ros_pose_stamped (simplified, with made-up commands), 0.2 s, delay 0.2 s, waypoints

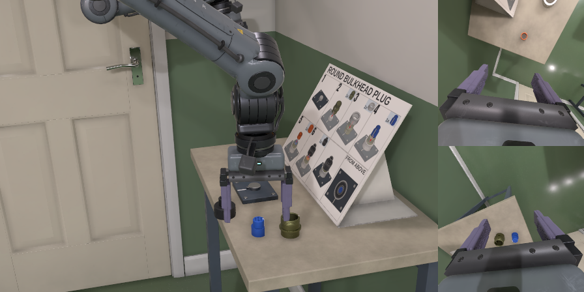R 278 -488 134, 0 0 -100, -94 33 0, 94. L 485 202 277, 16 -15 -98, -99 -5 -16, 94. Base. Camera -24 -1243 584, 28 89 -37, 95 -32 -4
right_pose: {position: {x: 0.2780, y: -0.4881, z: 0.1345}, orientation: {x: -0.578, y: 0.816, z: 0.002, w: 0.002}}
right_gripper: {position: 0.0940}
left_pose: {position: {x: 0.4849, y: 0.2018, z: 0.2775}, orientation: {x: -0.715, y: 0.690, z: -0.112, w: 0.001}}
left_gripper: {position: 0.0940}
base: {forward: 0.0000, left: 0.0000, turn_left: 0.000}

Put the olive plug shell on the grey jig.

right_pose: {position: {x: 0.2784, y: -0.4881, z: 0.1342}, orientation: {x: -0.578, y: 0.816, z: 0.002, w: 0.001}}
left_pose: {position: {x: 0.4849, y: 0.2019, z: 0.2775}, orientation: {x: -0.715, y: 0.690, z: -0.112, w: 0.001}}
base: {forward: 0.0350, left: 0.0426, turn_left: 0.037}
